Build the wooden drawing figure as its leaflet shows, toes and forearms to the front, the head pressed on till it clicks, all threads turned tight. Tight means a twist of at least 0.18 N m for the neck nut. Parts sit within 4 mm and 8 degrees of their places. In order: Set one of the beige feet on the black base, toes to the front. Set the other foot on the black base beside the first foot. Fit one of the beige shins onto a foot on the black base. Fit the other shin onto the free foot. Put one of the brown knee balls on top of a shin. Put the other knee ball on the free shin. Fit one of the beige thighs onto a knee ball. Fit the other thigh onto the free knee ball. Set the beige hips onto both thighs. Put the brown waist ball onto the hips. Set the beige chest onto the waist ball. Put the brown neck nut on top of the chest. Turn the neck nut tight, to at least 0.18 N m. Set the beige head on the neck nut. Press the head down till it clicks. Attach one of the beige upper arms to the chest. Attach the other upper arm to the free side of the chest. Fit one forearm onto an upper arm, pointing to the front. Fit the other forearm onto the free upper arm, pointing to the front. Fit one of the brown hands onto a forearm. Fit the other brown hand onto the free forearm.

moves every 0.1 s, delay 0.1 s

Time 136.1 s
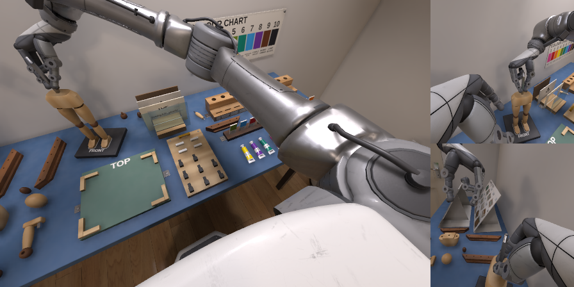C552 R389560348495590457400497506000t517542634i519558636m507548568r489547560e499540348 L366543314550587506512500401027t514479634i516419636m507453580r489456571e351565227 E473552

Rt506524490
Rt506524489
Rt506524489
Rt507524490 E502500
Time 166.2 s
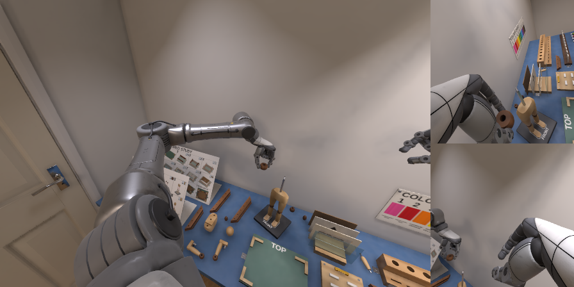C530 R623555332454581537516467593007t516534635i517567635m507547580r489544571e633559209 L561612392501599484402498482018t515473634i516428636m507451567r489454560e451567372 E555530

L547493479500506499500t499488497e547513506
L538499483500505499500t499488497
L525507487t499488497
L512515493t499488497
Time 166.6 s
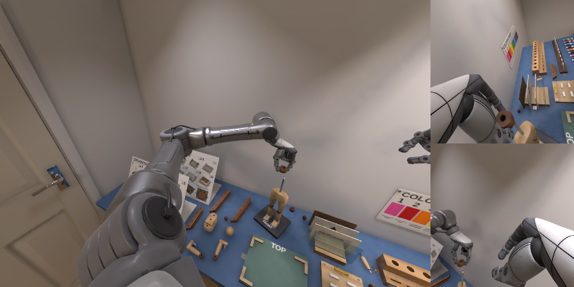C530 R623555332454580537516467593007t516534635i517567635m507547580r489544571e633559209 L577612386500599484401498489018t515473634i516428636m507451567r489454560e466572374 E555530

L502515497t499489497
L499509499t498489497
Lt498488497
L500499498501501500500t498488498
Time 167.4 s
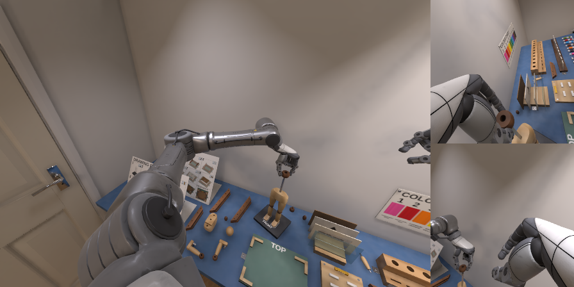C530 R623555332454580537516466593007t516534635i517567635m507547580r489544571e633559209 L578617385501599484401499489018t515473634i516428636m507451567r489454560e467574373 E555530

L500502500t498488497
L500504499t498488497
L500504498t498488497
L500504498t498488497
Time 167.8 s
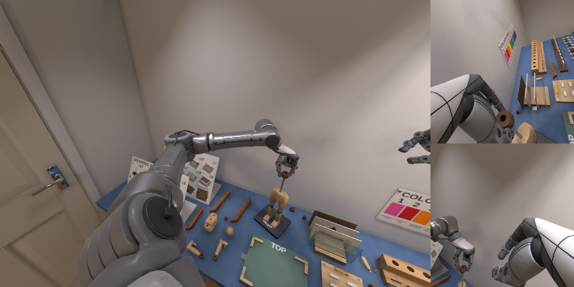C530 R623555332454580537516466593007t516534635i517567635m507547580r489544571e633559209 L579618386501599484401500489018t515473634i517428636m507451567r489454560e467575373 E555530

L500503498t498488497
L499502498t498488497
Lt498488497
Lt498488497
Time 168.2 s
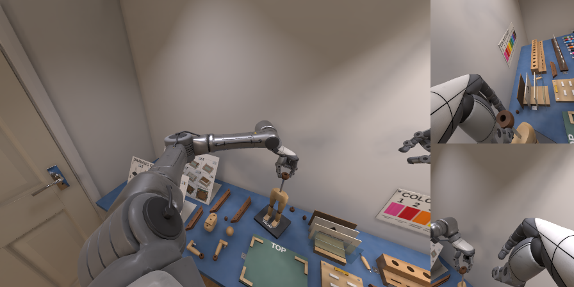C530 R623555332454580537516466593007t516534635i517567635m507547580r489544571e633559209 L579620386501599484401500489018t515473634i517428636m507451567r489454560e467576373 E555530

Lt498488497
Lt498488497
Lt498488497
L500499499t498488497
Lt498488497
Lt498488497
Lt498488497
Lt498488497
L500499498t498488497
L500509498t498488497
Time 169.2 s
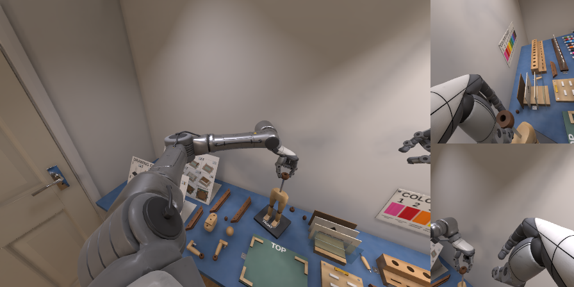C530 R623555332454580537516466593007t516534635i517567635m507547580r489544571e633559209 L579620386501599484401500489018t515473634i517428636m507451567r489454560e467576373 E555530

L500521498t498488497
L499531499t498488497
L500533499t498488497
L499533499t498488497
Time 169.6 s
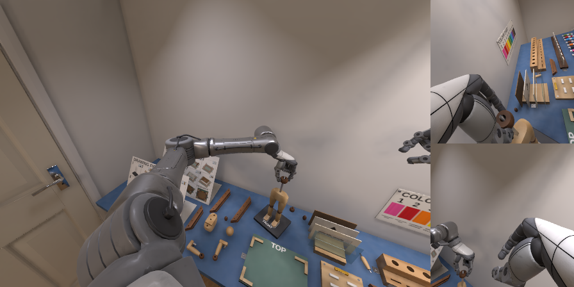C530 R623555332454580537516466593007t516534635i517567635m507547580r489544571e633559209 L579629386501599484401499489018t515473634i517428636m507451567r489454560e467582371 E555530

L499531498t498488497
L499524498t498488497
L500516498t498488497
L500507498t498488497
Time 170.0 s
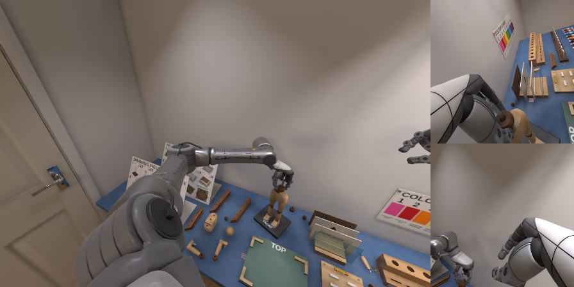C530 R623555332454580537516466593007t516534635i517567635m507547580r489544571e633559209 L579640386501599484401499489018t515473634i517428636m507451567r489454560e467586370 E555530

Lt498488497
Lt498488497
Lt498488497
Lt498491498i501510498
Lt499496499i500504499
L499497499t500501500i500499500
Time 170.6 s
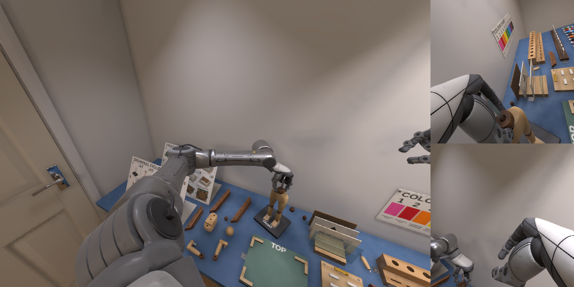C530 R623555332454580537516466593007t516534635i517567635m507547580r489544571e633559209 L579642386501599484401500489018t515473634i516428636m507451567r489454560e467588370 E555530

L499495499
L500493499
L500487500t500501500i500499500
L499479501t499503500i500497500
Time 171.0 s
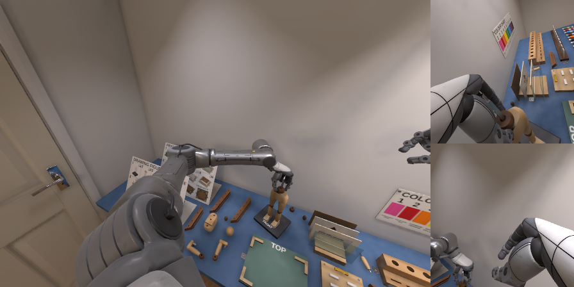C530 R623555332454580537516466593007t516534635i517567635m507547580r489544571e633559209 L579641386501599484401500489020t514475634i516426636m507451567r489454560e467586370 E555530

L492473498499501501500t499506500i500492500m500501503r500501503
L484473492498502501500t499509500i500490500m500501506r500502506
L472482482497503501500t498510500i500490500m500500506r500503507
L461492474496505501500t498510500i500491500m500500507r500502507e467484500
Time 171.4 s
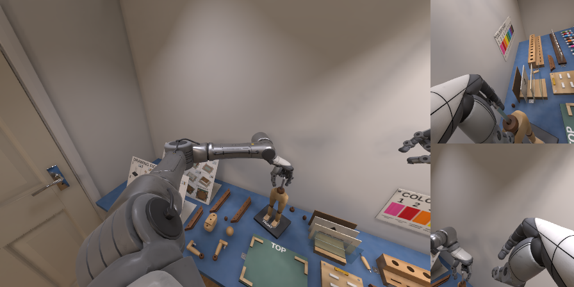C530 R623555332454580537516467593007t516534635i517567635m507547580r489544571e633559209 L576632385501599483400499490029t513481634i516418636m507452570r489455563e464582371 E555530

L453499472495506501500t499506500m500500503r500501505
L450502474495507501500t500502500m500500503
L448504479495507501500m500501504r500500502
L446506486494507502500
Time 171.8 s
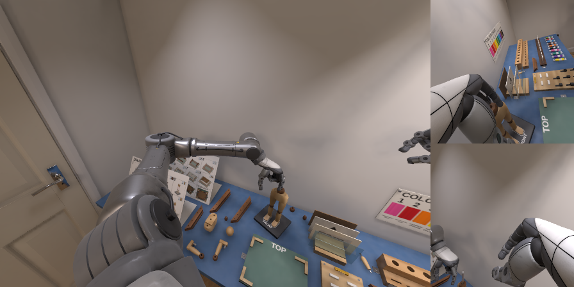C530 R623555332454580537516466593007t516534635i517567635m507547580r489544571e633559209 L556631374498597478400498499042t512489634i516410636m507452577r489457570e443572369 E555530

L445508493494506502500
L444509497494506502500
L444509499495506502500
L444509499495507502500
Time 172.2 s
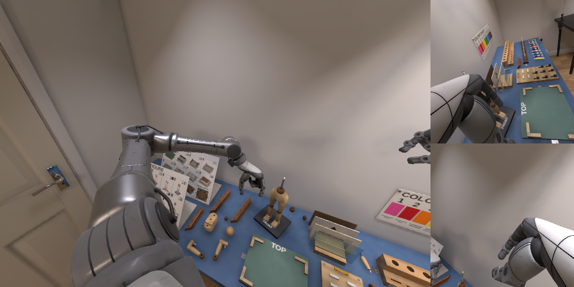C530 R623555332454580537516466593007t516534635i517567635m507547580r489544571e633559209 L534634372494595471400496508042t512489634i516410636m507453580r489457571e429562365 E555530

L445509499495507501500
L444509499494507501500
L444509500495506502500
L444510500495506502500
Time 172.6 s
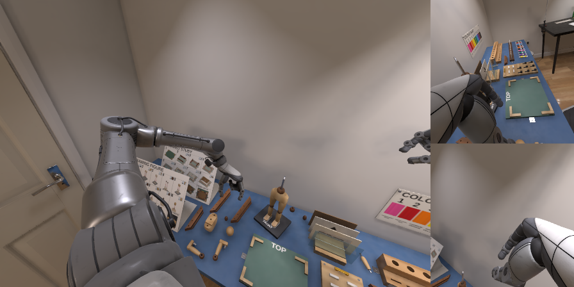C530 R623555332454580537516466593007t516534635i517567635m507547580r489544571e633559209 L511638372490593465402496518042t512489634i516410636m507453580r489457571e420553360 E555530

L445511500495507502500
L446514502494508502500e494499496
L457525508493509502500
L472536515492509502500
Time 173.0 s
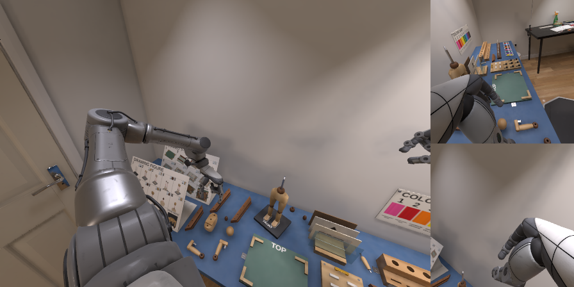C530 R623555332454580537516466593007t516534635i517567635m507547580r489544571e634559209 L492642372485591461404495526042t512489634i516410636m507453580r489457571e417549358 E555530

L495544520493509503500
L515545522494508503500
L529544522495508502500
L532542520496507502500
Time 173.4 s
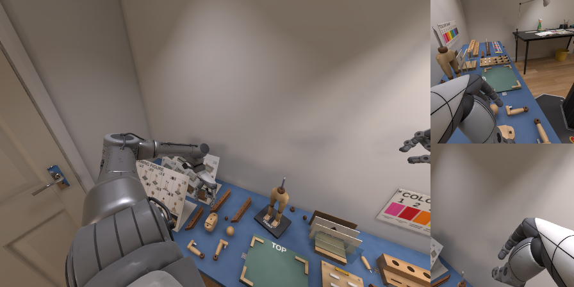C530 R624555332454581537516466593007t516534635i517567635m507547580r489544571e634559209 L488658379478586454407497537042t512489634i516410636m507453580r489457571e424574360 E555530

L526540513497506502500
L517538505498504501500
L507534498
L499528493e517516497
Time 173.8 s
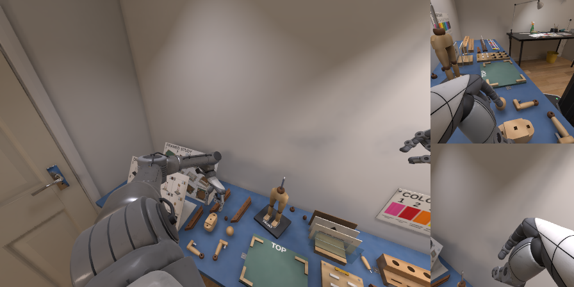C530 R623555332454580537516467593007t516534635i517567635m507547580r489544571e633559209 L497674386473583450411498545042t512489634i516410636m507453580r489457571e443594362 E555530

L497516493
hold
L500500498
hold
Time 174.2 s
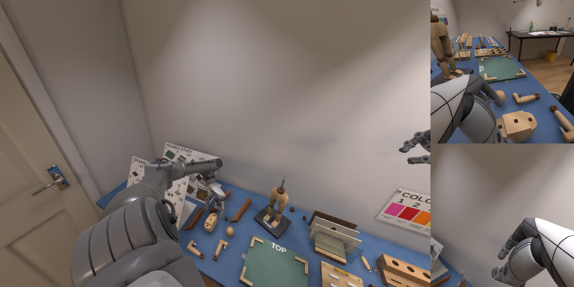C530 R623555332454581537516466593007t516534635i517567635m507547580r489544571e634559209 L497683384473583451411498545042t512489634i516410636m507453580r489457571e447599361 E555530

hold
hold
L498506494t500499500i500501500
L496513489t501497500i500503499
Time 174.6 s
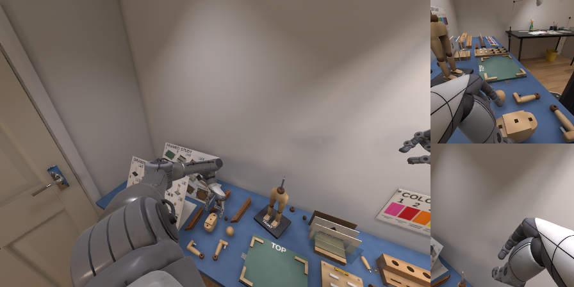C530 R623555332454580537516466593007t516534635i517567635m507547580r489544571e633559209 L497684384473583451411497545041t512489634i516410636m507453580r489457571e446599361 E555530

L495516487
L495514489i500503500
L494514490t501498500i500502500
L495512491t499500500i500502500
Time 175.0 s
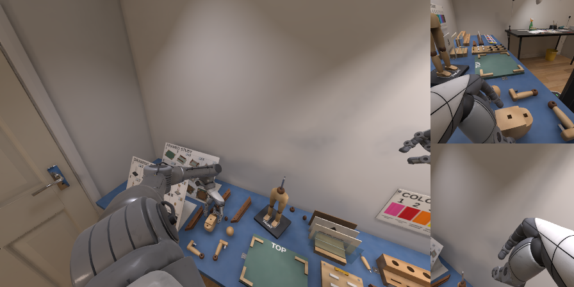C530 R623555332454580537516466593007t516534635i517567635m507547580r489544571e633559209 L495690380473583451411498545037t513486634i516414635m507453580r489457571e445602359 E555530

L497507494t500496500i500506500m500500498r500499498
Lt500501500i499500500m500500501r500499500
Lt500501500i500501500m500500501
Lt500499500i500497500r500500501
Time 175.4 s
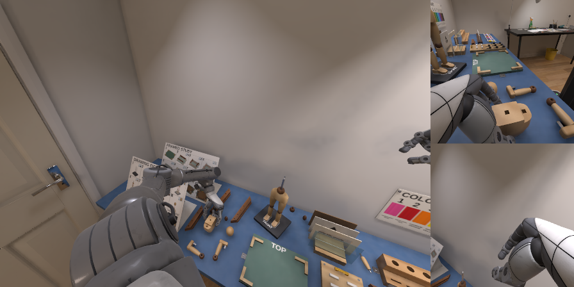C530 R623555332454580537516466593007t516534635i517567635m507547580r489544571e633559209 L494692378473583451411498545035t513486634i516416635m507454580r489456571e445604358 E555530

Lt500498500m500499501
hold
hold
hold
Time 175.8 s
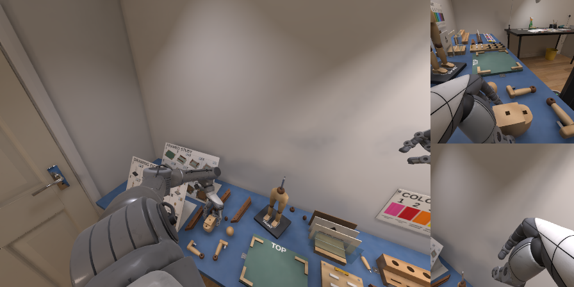C530 R623555332454580537516466593007t516534635i517567635m507547580r489544571e633559209 L494692378473583451411498545034t513484634i516414635m507453581r489456571e445604358 E555530

Li500502500
Lt501496500i500505500
hold
Li500505500
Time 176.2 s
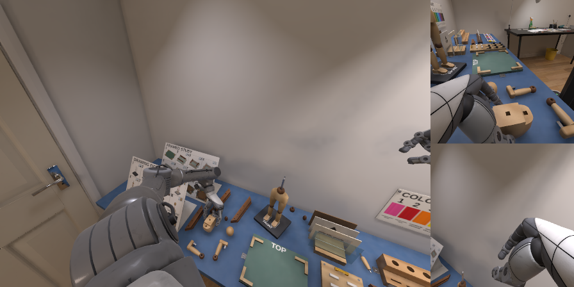C530 R623555332454580537516466593007t516534635i517567635m507547580r489544571e633559209 L494692378473583451411498545031t513482634i516418635m507453581r489456571e445604358 E555530

Lt501497500i500505500
Li500505500
Lt501496500i500505500
Lt500501500i500505500
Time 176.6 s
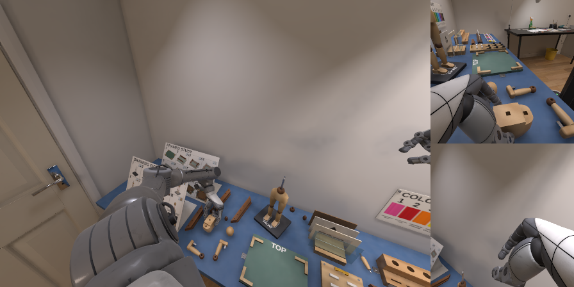C530 R623555332454580537516466593007t516534635i517567635m507547580r489544571e633559209 L494692378473583451411498545025t514479634i516424636m507453581r489456571e445604358 E555530

Lt500499500i500501500
Lt501492499i501507499m500500498r500500499
Lt501484497i501513497m500500496r500500497
Lt501480496i502518495
L500497498t501481496m500500497r500500497
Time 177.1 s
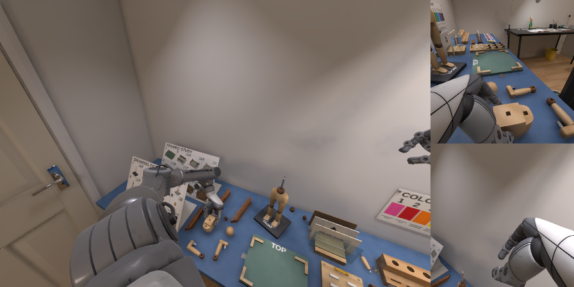C530 R623555332454580537516466593007t516534635i517567635m507547580r489544571e633559209 L494692378473583451411498545022t514477634i516426635m507453577r489456569e445604358 E555530

L500487498t502480496i503519495m500500497r500500497
L500475498t501480496m500500497r500500497
L504467499500499500500t501480496m500500497r500500497
L510463500500496500500t502480496m500500497r500499497
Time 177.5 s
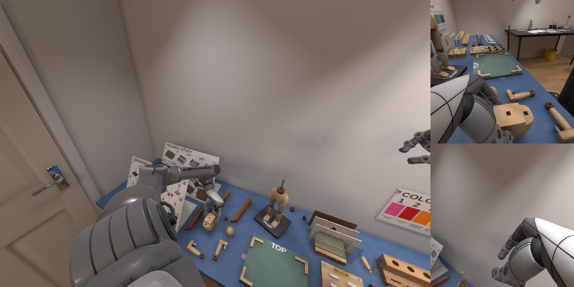C530 R623555332454580537516467593007t516534635i517567635m507547580r489544571e633559209 L495685378473583451411497545022t514477634i517426636m507452574r489456565e440599359 E555530

L522461502500490500500t502481496m500500497r500499497
L532461503500486500500t502481495m500500497r500499497e495480507
L538460503500483500500t502481495m500500497e498481508
L540459503500483500500t502481496m500499497r500499498e499482507
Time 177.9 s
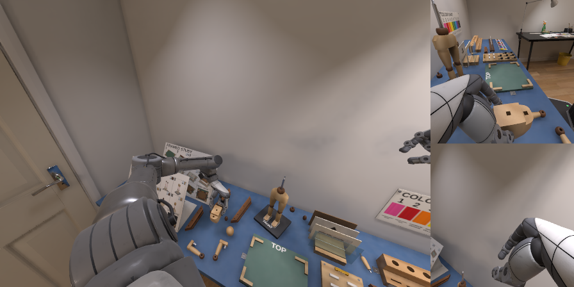C530 R623555332454580537516466593007t516534635i517567635m507547580r489544571e634559209 L505671379480583448405497532022t514477634i517426636m507452570r489455562e437592361 E555530

L540459503500482499500t502481496e499483506
L540459503500482499500t502481496r500499499
L540459503500482499500t502481496
L540459503500483499500t502481496
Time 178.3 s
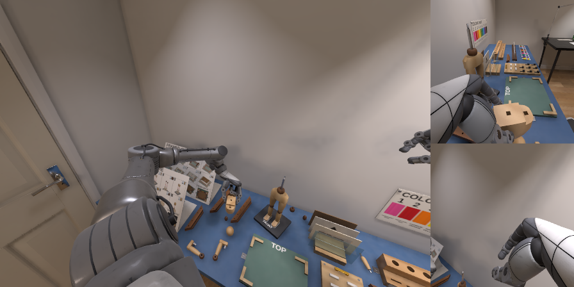C530 R623555332454580537516466593007t516534635i517567635m507547580r489544571e633559209 L522655381493583445400497508022t514477634i517426636m507451568r489454560e435584363 E555530

L540460503500483500500t502481496
L540460503500482500500t502481496
L540459503500482499500t502481496
L540459502500482499500t502481496e511480508
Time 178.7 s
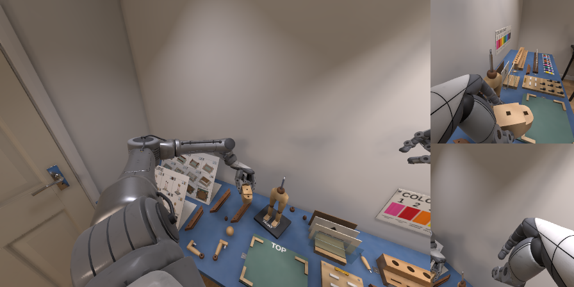C530 R623555332454580537516467593007t516534635i517567635m507547580r489544571e633559209 L541637383508583445402496481022t514477634i517426636m507451568r489454560e437574366 E555530

L540459502500483499500t502481496
L539459502500483499500t502481496
L539460502501482500500t502481496
L540459502501482500500t502481496
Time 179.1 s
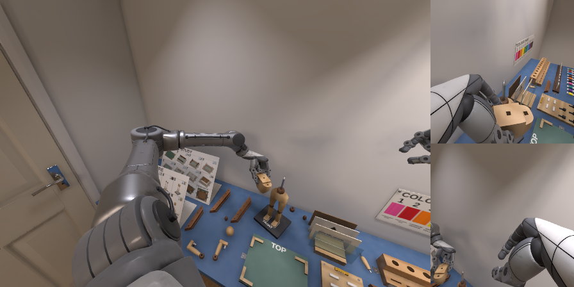C530 R623555332454580537516467593007t516534635i517567635m507547580r489544571e633559209 L556623384519583447408496461022t514477634i517426636m507451568r489454560e440568369 E555530

L540459502501483499500t502481496
L539461502500483499500t502481496
L534470501500485499500t502481496
L528481500501488500500t502481496
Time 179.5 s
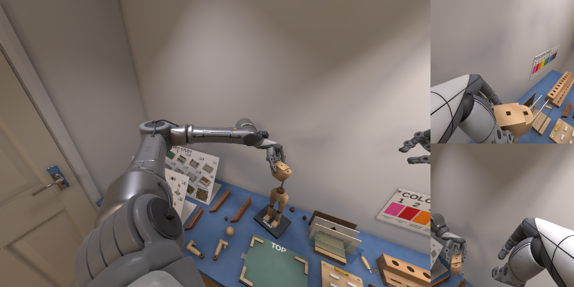C530 R623555332454580537516467593007t516534635i517567635m507547580r489544571e633559209 L572607386531583453420496440022t514477634i517426636m507451568r489454560e448564372 E555530

L516499500501492500500
L506512499
L500512499
hold
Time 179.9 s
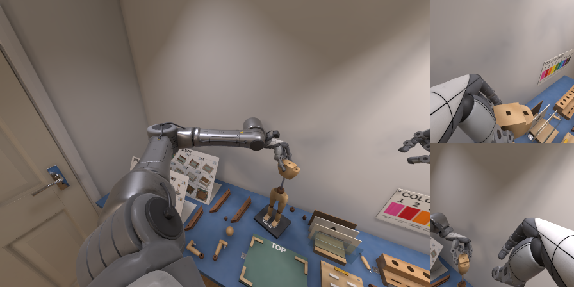C530 R623555332454580537516467593007t516534635i517567635m507547580r489544571e633559209 L578608387535583457426496433022t514477634i517426636m507451568r489454560e453567373 E555530

L499499498
hold
hold
hold
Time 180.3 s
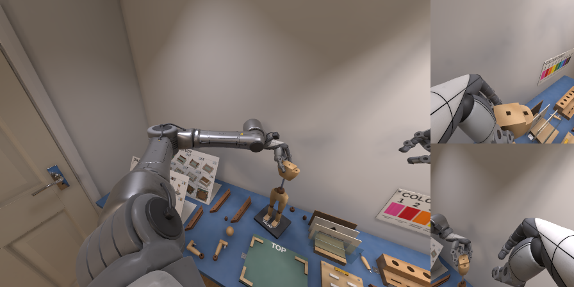C530 R623555332454580537516466593007t516534635i517567635m507547580r489544571e633559209 L578609386536583457426497433022t514477634i517426636m507451568r489454560e453568372 E555530

L498499500500498499500
L497499501499496498500
L497499501499496498500
L498499500500496499500
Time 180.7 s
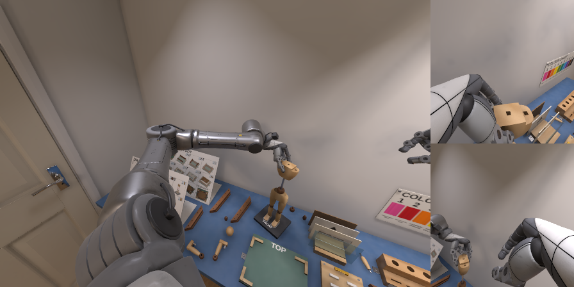C530 R623555332454580537516467593007t516534635i517567635m507547580r489544571e633559209 L578609387538582457428497430022t514477634i517426636m507451568r489454560e452568372 E555530

L499502499
L500504498
L500504498
L499503498
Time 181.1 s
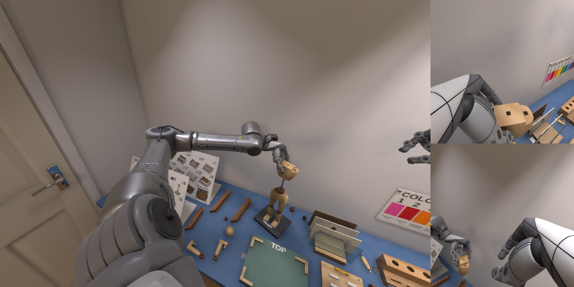C530 R623555332454580537516466593007t516534635i517567635m507547580r489544571e633559209 L578610388540582459430498428022t514477634i517426636m507451568r489454560e451569372 E555530

L499501499
hold
hold
hold
L499508497500498500500
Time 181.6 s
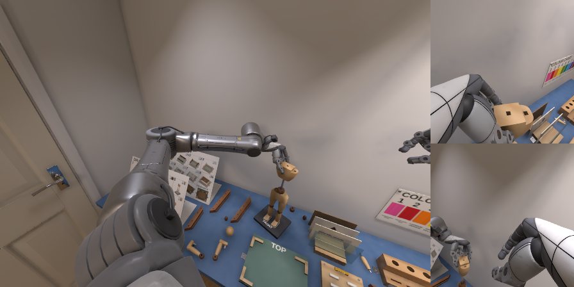C530 R623555332454580537516466593007t516534635i517567635m507547580r489544571e633559209 L578611388540582459430498429022t514477634i517426636m507451568r489454560e451570372 E555530

L499518497500497500500
L499527497500495500500
L499527497500495500500
L498527497500495500500
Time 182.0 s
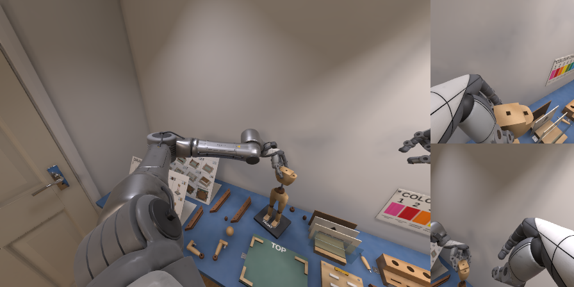C530 R623555332454580537516466593007t516534635i517567635m507547580r489544571e633559209 L577621387542582461434497425022t514477634i517426636m507451568r489454560e451577370 E555530

L499522497500495499500
L499516498
L499511498
L499505498
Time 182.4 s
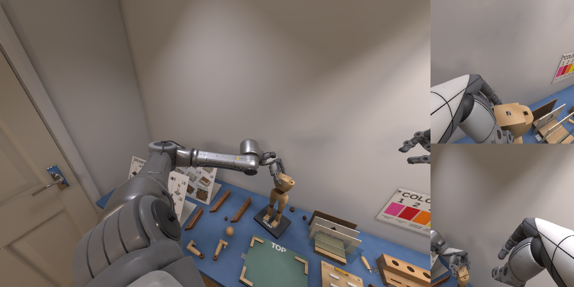C530 R623555332454580537516466593007t516534635i517567635m507547580r489544571e633559209 L577629387544581463438498422022t514477634i517426636m507451568r489454560e451583369 E555530

hold
hold
Lt503485497i501514496
L499497499t501495499i500505499
L498496500t500501500i500499500
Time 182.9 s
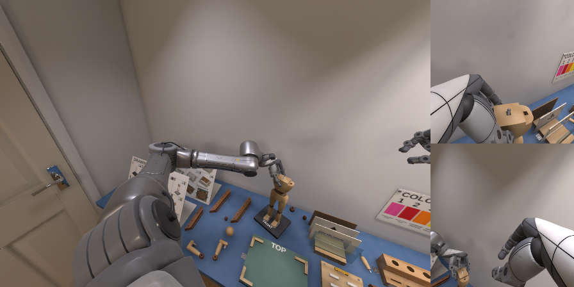C530 R623555332454580537516466593007t516534635i517567635m507547580r489544571e633559209 L577629387544582463438498422022t514477634i517426636m507451568r489454560e450584368 E555530

L497493501
L494487503t500501500
L490481506i500499500
L488478508t500503500i501497500
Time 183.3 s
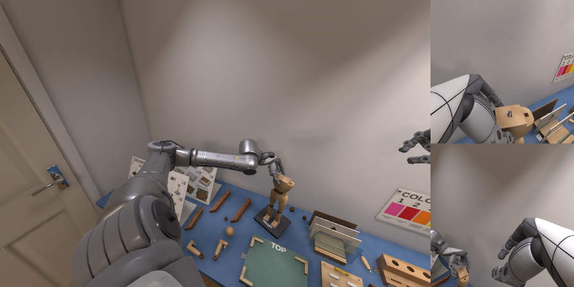C530 R623555332454580537516466593007t516534635i517567635m507547580r489544571e633559209 L576626389544582463438498422025t514479634i517424636m507451568r489454560e448580369 E555530

L488479507t499506500i500492500m500501504r500501503e496478504
L493486504t499506500i500491500m500501506r500501506
Lt500503500i499494500m500500506r500501506
Lm500500507r500501506
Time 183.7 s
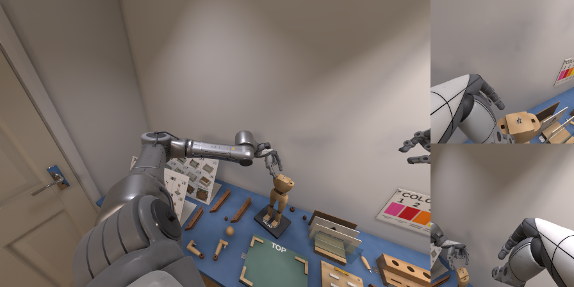C530 R623555332454580537516466593007t516534635i517567635m507547580r489544571e633559209 L572619392544581463438498422033t513484634i517417636m507452571r489455563e446573370 E555530

L500499498m500500506r500501505
Lm500501505r500501504 B500500501
Lr500501502 B502504508
Lr500501501 B505510521
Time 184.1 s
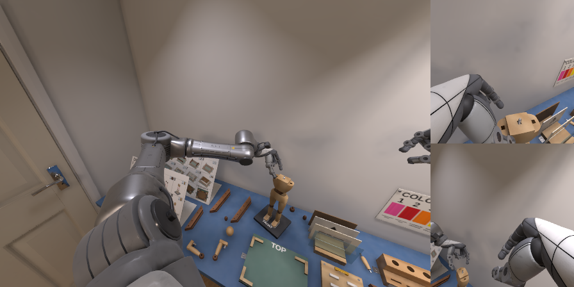C530 R623555332454580537516467593007t516534635i517567635m507547580r489544571e633559209 L572619392544582463438498422035t513485634i517414636m507453579r489456570e446573370 E555530

B509517537
B511524552
B514529563
B515533571
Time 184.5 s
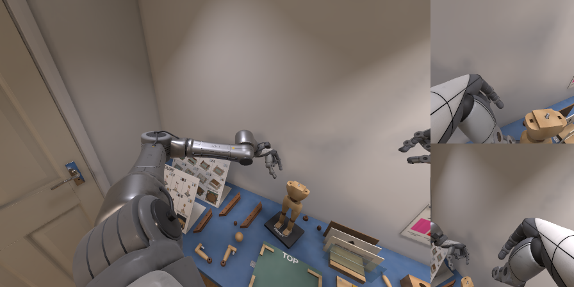C530 R623555332453580538517466593007t516534635i517567635m507547580r489544571e632559216 L572619392544582463438498422035t513484634i517414636m507453580r489457571e441573372 E555530

B516535575
B516536576
B515534572
B513530565
